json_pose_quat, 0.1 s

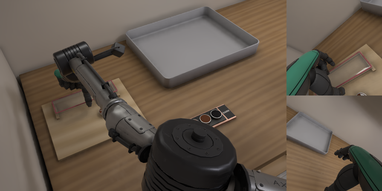R 464 44 1121, 0 0 -100, 100 0 0, 96, tips 15 -12 123, 21 106 124, 4 106 125, -13 107 122, -28 104 102. L 653 583 840, -1 1 -100, -99 -17 0, 42, tips 15 -8 124, 15 -85 125, 6 -44 74, -10 -40 66, -22 -39 59. Base. Camera 96 556 1360, 68 -17 -71, -29 -96 -4
{"right": {"position": [0.464, 0.044, 1.121], "rotation": [0.000, -0.707, -0.707, 0.000], "gripper": 0.096, "thumb": [0.015, -0.012, 0.123], "index": [0.021, 0.106, 0.124], "middle": [0.004, 0.106, 0.125], "ring": [-0.013, 0.107, 0.122], "little": [-0.028, 0.104, 0.102]}, "left": {"position": [0.653, 0.583, 0.840], "rotation": [0.001, -0.765, 0.644, 0.005], "gripper": 0.042, "thumb": [0.015, -0.008, 0.124], "index": [0.015, -0.085, 0.125], "middle": [0.006, -0.044, 0.074], "ring": [-0.010, -0.040, 0.066], "little": [-0.022, -0.039, 0.059]}, "base": [0.000, 0.000, 0.000]}

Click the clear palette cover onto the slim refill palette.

{"right": {"position": [0.464, 0.044, 1.122]}, "left": {"position": [0.653, 0.584, 0.832], "rotation": [0.001, -0.766, 0.643, 0.004], "gripper": 0.033, "thumb": [0.015, -0.016, 0.124], "index": [0.015, -0.077, 0.125], "little": [-0.021, -0.039, 0.059]}}
